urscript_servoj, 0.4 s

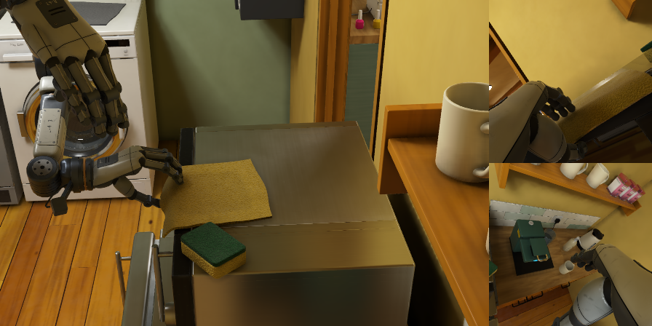R joints 110 13 -83 100 -106 96 -95, 436 43 327, 0 0 -100, 100 0 0, 96, tips 15 -12 123, 21 106 124, 4 106 125, -13 107 122, -28 104 102. L joints -30 29 -38 106 -83 -95 116, 259 300 -3, 49 59 -64, -40 -51 -77, 48, tips 15 -15 124, 21 -78 125, 4 -78 125, -12 -79 121, -28 -81 109. Torso joints 927. Camera 1088 -380 700, -58 63 -52, 74 67 -2
servoj([1.9210, 0.2339, -1.4473, 1.7451, -1.8452, 1.6706, -1.6603]) # right
rq_move(0) # right
set_thumb([0.015, -0.012, 0.123]) # right
set_index([0.021, 0.106, 0.124]) # right
set_middle([0.004, 0.106, 0.125]) # right
set_ring([-0.013, 0.107, 0.122]) # right
set_little([-0.028, 0.104, 0.102]) # right
servoj([-0.5258, 0.5045, -0.6633, 1.8546, -1.4499, -1.6574, 2.0193]) # left
rq_move(128) # left
set_thumb([0.015, -0.015, 0.124]) # left
set_index([0.021, -0.078, 0.125]) # left
set_middle([0.004, -0.078, 0.125]) # left
set_ring([-0.012, -0.079, 0.121]) # left
set_little([-0.028, -0.081, 0.109]) # left
set_torso([0.927])

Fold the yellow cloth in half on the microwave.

servoj([-0.5188, 0.4955, -0.6646, 1.8271, -1.4517, -1.6545, 2.0352]) # left
rq_move(127) # left
set_middle([0.004, -0.079, 0.125]) # left
set_ring([-0.012, -0.079, 0.122]) # left
